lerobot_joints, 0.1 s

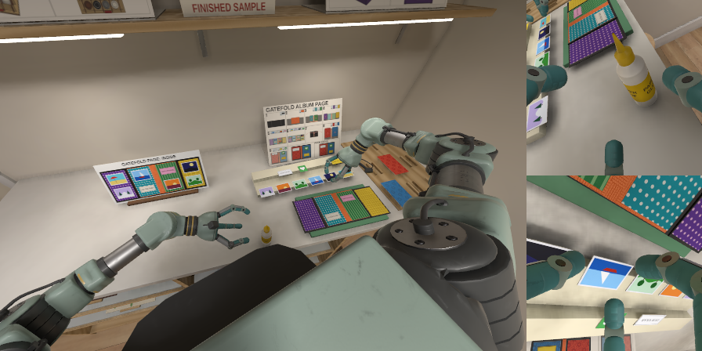R joints 46 76 -65 65 138 -85 -74, 400 -562 90, 8 39 -92, 21 89 40, 45, tips 0 -35 146, 24 14 145, -24 14 145. L joints 48 26 -79 96 126 -49 35, 360 -106 119, -28 -88 -38, -96 28 6, 86, tips 0 51 146, 44 -25 147, -45 -26 147. Torso joints 493. Base. Head -29 49. Camera 94 -40 686, 58 -31 -75, -48 -88 0
{"right_j1.pos": 45.8, "right_j2.pos": 76.1, "right_j3.pos": -65.1, "right_j4.pos": 65.0, "right_j5.pos": 138.4, "right_j6.pos": -84.7, "right_j7.pos": -74.2, "right_grip.pos": 31, "right_thumb_x.pos": 0.0, "right_thumb_y.pos": -35.0, "right_thumb_z.pos": 146.1, "right_index_x.pos": 24.2, "right_index_y.pos": 14.0, "right_index_z.pos": 145.3, "right_middle_x.pos": -24.3, "right_middle_y.pos": 14.0, "right_middle_z.pos": 145.1, "left_j1.pos": 47.7, "left_j2.pos": 26.0, "left_j3.pos": -79.0, "left_j4.pos": 96.0, "left_j5.pos": 126.4, "left_j6.pos": -49.0, "left_j7.pos": 35.1, "left_grip.pos": 60, "left_thumb_x.pos": 0.0, "left_thumb_y.pos": 51.0, "left_thumb_z.pos": 146.3, "left_index_x.pos": 43.7, "left_index_y.pos": -24.9, "left_index_z.pos": 146.7, "left_middle_x.pos": -44.5, "left_middle_y.pos": -25.9, "left_middle_z.pos": 146.6, "t1.pos": 493.0, "forward.pos": 0.0, "left.pos": 0.0, "turn_left.pos": 0.0, "pan.pos": -28.5, "tilt.pos": 48.7}

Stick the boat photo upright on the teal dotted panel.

{"right_j1.pos": 46.8, "right_j2.pos": 72.3, "right_j3.pos": -64.2, "right_j4.pos": 57.4, "right_j5.pos": 141.4, "right_j6.pos": -88.5, "right_j7.pos": -77.0, "right_grip.pos": 34, "right_thumb_x.pos": 0.0, "right_thumb_y.pos": -32.5, "right_thumb_z.pos": 146.9, "right_index_x.pos": 28.2, "right_index_y.pos": 16.0, "right_index_z.pos": 146.3, "right_middle_x.pos": -29.1, "right_middle_y.pos": 16.2, "right_middle_z.pos": 146.6, "left_j1.pos": 47.8, "left_j2.pos": 26.0, "left_j3.pos": -79.0, "left_j4.pos": 96.0, "left_j5.pos": 126.3, "left_j6.pos": -49.0, "left_j7.pos": 35.1, "left_grip.pos": 61, "left_thumb_x.pos": 0.0, "left_thumb_y.pos": 51.1, "left_thumb_z.pos": 146.3, "left_index_x.pos": 44.0, "left_index_y.pos": -25.2, "left_index_z.pos": 146.7, "left_middle_x.pos": -44.7, "left_middle_y.pos": -26.0, "left_middle_z.pos": 146.4, "t1.pos": 493.0, "forward.pos": 0.0, "left.pos": 0.1, "turn_left.pos": 0.0, "pan.pos": -28.5, "tilt.pos": 48.7}
